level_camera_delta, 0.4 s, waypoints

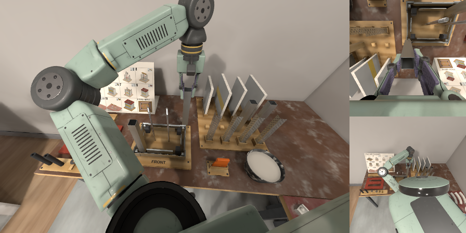R 51 277 390, 1 100 1, -100 1 8, 27. Base. Head -17 47. Camera 529, 0 73 68, 100 0 0

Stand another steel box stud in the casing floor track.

R342502492499500501487 B500500500
